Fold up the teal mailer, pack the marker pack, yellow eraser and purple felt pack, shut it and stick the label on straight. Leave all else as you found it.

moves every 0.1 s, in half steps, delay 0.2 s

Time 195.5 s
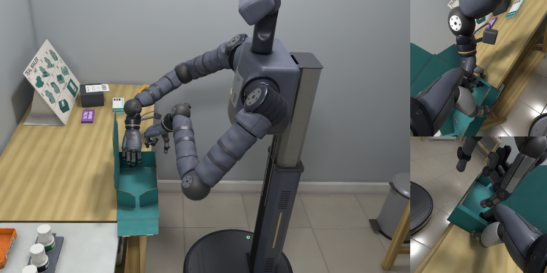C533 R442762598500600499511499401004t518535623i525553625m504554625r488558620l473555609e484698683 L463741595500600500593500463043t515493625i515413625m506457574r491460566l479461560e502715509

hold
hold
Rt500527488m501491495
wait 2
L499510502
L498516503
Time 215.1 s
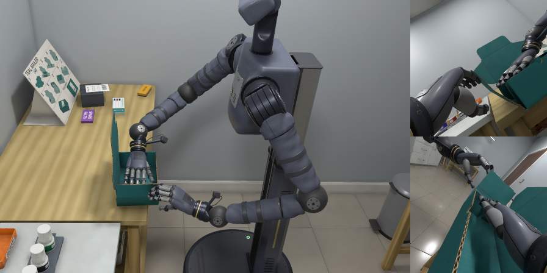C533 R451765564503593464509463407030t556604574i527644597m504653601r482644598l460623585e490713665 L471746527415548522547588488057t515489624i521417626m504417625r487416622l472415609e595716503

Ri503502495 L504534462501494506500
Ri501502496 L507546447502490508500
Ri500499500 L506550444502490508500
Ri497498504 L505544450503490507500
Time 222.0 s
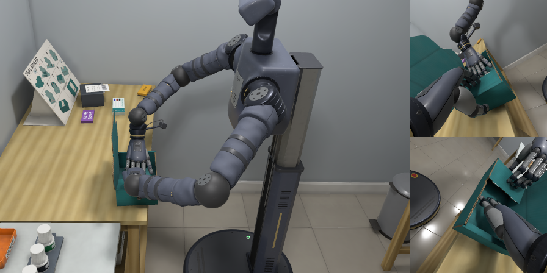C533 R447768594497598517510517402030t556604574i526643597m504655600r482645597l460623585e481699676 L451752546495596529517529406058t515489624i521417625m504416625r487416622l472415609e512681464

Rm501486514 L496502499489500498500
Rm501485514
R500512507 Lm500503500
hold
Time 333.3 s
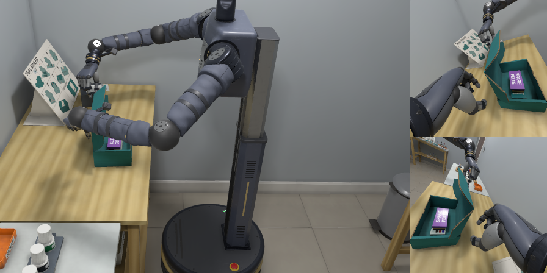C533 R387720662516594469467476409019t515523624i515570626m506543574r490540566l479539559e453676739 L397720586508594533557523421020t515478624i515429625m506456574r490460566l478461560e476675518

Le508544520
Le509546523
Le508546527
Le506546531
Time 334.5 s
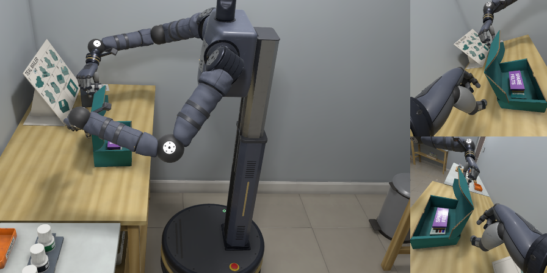C533 R387720662516594469467476409019t515523624i515570626m506543574r490540566l479539559e453676739 L397720586508594534557523421020t515478624i515429625m506456574r490460566l478461560e479698535

hold
Re504518493
Re507532486
Re510538482
Re509536480
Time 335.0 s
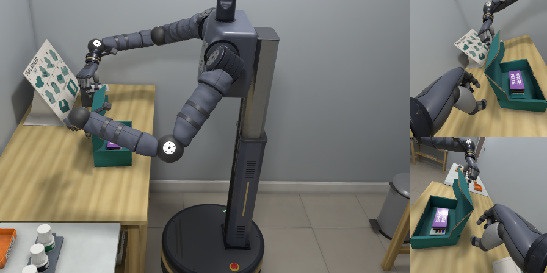C533 R387720662516594469467476409019t515523624i515570626m506543574r490540566l479539559e453677738 L397720586508594533557523421020t515478624i515429625m506456574r490460566l478461560e479699535

Re508538477
Re508536474
Re506528477
hold
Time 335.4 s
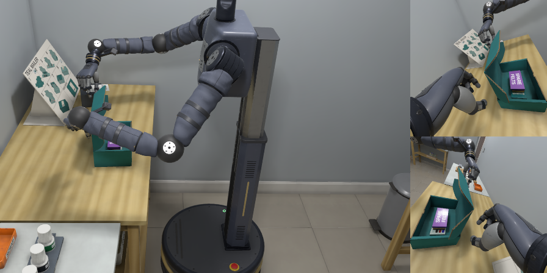C533 R387720662516594469467476409019t515523624i515570626m506543574r490540566l479539559e455685734 L397720586508594533557523421020t515478624i515429625m506456574r490460566l478461560e479698535

hold
hold
R502500482501502498500t500499500i500501499 L498500521501498498500
R504500462499504497500 L498500542501496498500
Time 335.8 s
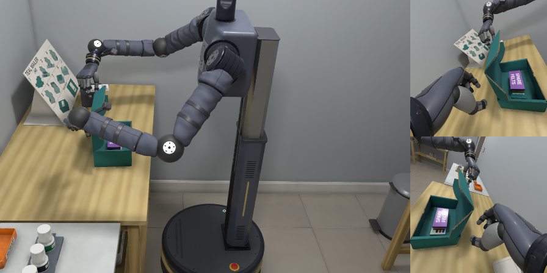C533 R387720662516594469467476409019t515523624i515570626m506543574r490540566l479539559e456689731 L397720586508594533557523421020t515478624i515429625m506456574r490460566l478461560e479698535

R510498453i500501500 L500500550
R516498458498502499500 L505500547501498498500
R527500475498508496500 L518500534502492497500
R532502492497514493500 L529500517506484494500
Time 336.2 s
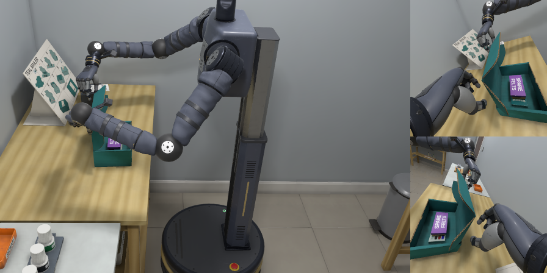C533 R388720655517593469465476410020t515522624i515571625m506544574r490540566l479539559e455690729 L396720595508594534559523422020t515478624i515429625m506456574r490460566l478461560e478700538

R528502502494522491500 L528502505509478494500
R522502500492528490500 L522502503510474492500
R517504500491532489500 L515504506512468493500
R518506498488532489500 L516506508513466495500
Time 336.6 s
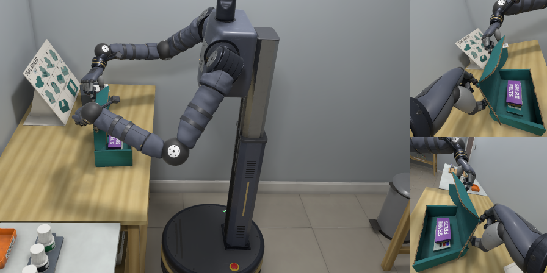C533 R394721653518591464452476416021t514522624i515572626m506544574r490540566l479539559e460692732 L401721598508592540569524431021t514478624i515429625m506456574r490460566l478461560e484703538

R521506497488534492500 L519506508513466495500t502499500
R524508500486534495500t502501501 L523508508514466497500
R530512499487534498500 L529512510515468503500
R537520499486530500500t503502501 L537520510514472505500
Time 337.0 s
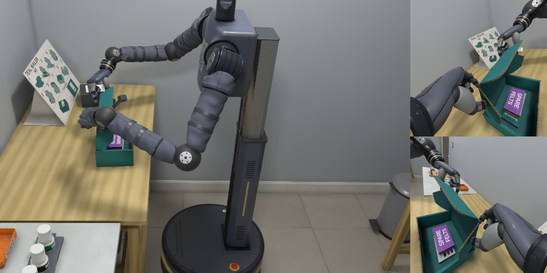C533 R398721652513587453431474432022t514521624i515572626m506544574r490540566l479539559e469696738 L405721600500587549584526453021t514479624i515429625m506456574r490460566l478461560e494708537

R549534502486516507500 L551536510510484509500
R562552505488502514500t503502500 L563554511508496517500t503499501
R560568507488498518500 L561568510509502523500
R550574508487498520500 L549574506510504521500t504499501
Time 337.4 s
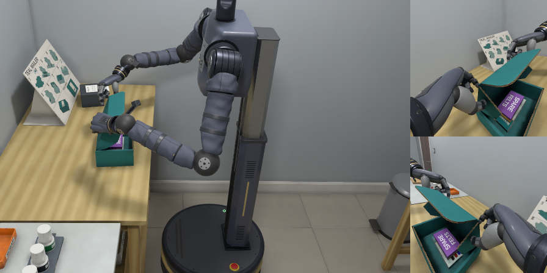C533 R406727652503582442422465447020t514523625i515572626m506544574r490540566l479539559e483699743 L413727602487582556589535470020t514478624i515429625m506456574r490460566l478461560e510714539

R533562505495490511500 L531560501502510508500
R515542503506482499500t502500499 L514538500493516496500t503500500
R502520501515478488500 L503518499487520487500
R499508502522478481500i500498499 L498508499483522479500
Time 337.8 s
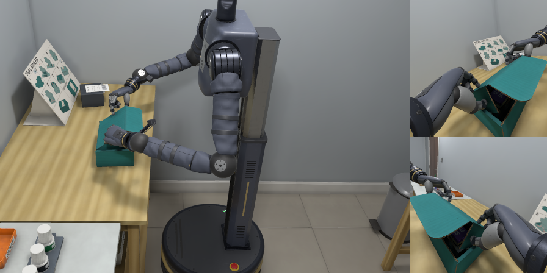C533 R415739654497578438429455446021t515522625i515573626m506544574r490540566l479539559e496703744 L422739603482579559583545466021t515478625i515428625m506456574r490460566l478461560e524714538

R499502502525478481500 L498500499482522476500
R499502502525478481500i500498500 L498500499481522475500t500499499
R503502499528484483500t499500500 L502500501478514475500t498500499
R507500497532494485500 L505500503472506477500t498500500
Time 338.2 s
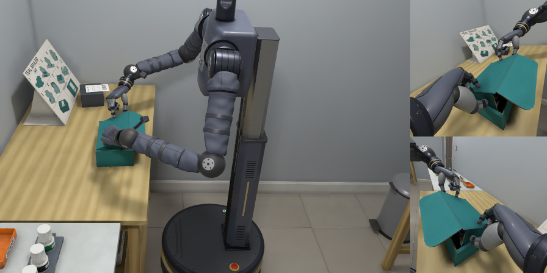C533 R416741655517586451435473429021t517523624i515573625m506544574r490540566l479539559e486700744 L423741602503586551582527449021t517478625i515428625m506456574r490460566l478461560e515711533

R511502495533502486500i500496500 L509500508470498480500
R511502495533508491500i500496499 L509500508472494484500
R509502494526508494500 L507500507479492488500i500502500
R505502496517506497500i500497499 L504500505484494492500
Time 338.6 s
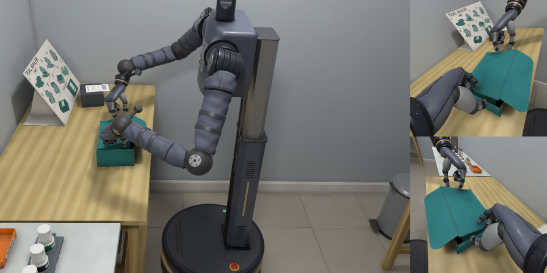C533 R418741655528592473435497424020t516523624i515572626m506543574r490540566l479539559e476696743 L425741603519592533583503444021t516478625i515428625m506456574r490460566l478461560e504708532

R502502497508502498500 L502500504491498496500
hold
hold
L500502500500500500500
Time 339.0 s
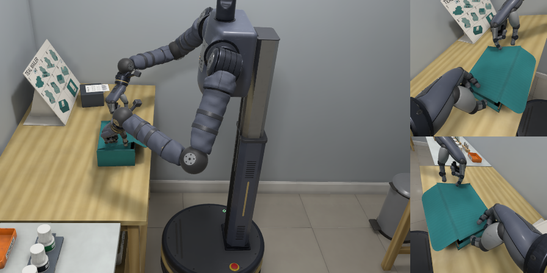C533 R419741654529594482433506426020t516523624i515571625m506543574r490540566l479539559e473695741 L426741603523594524584493447020t516478625i515428625m506456574r490460566l478461560e500708534

Ri500499500
hold
Li500501500
Ri500499501
hold
Ri500500501
R502498501 L501496498
R497482508i500501500 L502480489
R490462515 L503460481i500499500
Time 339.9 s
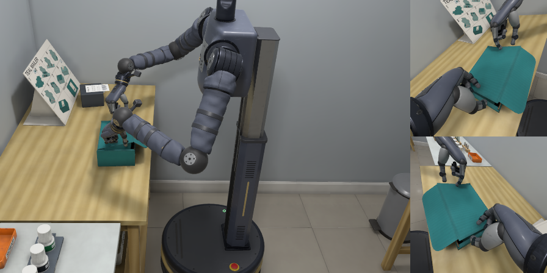C533 R419741654529594482433506426019t516523624i515570626m506543574r490540566l479539559e473695741 L426741603523594524584493447020t516478625i515429625m506456574r490460566l478461560e500708534

R479438520502498501500i500500499 L505436472501504503500i500499500
R474428516502492501500 L506424473499510504500
R470448491499480504500 L509440487499520509500
R464480464500468507500 L510466507501530513500
